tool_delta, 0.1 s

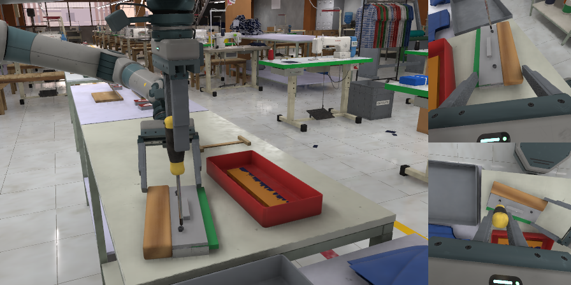R -64 192 603, 0 100 0, -33 0 94, 31. L -104 352 780, 11 64 -76, -99 0 -14, 111. Base. Camera 389, -1 31 95, 100 2 0

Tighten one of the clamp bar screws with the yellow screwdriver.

R501503500499500426469 L500499500500500500496 B500500500
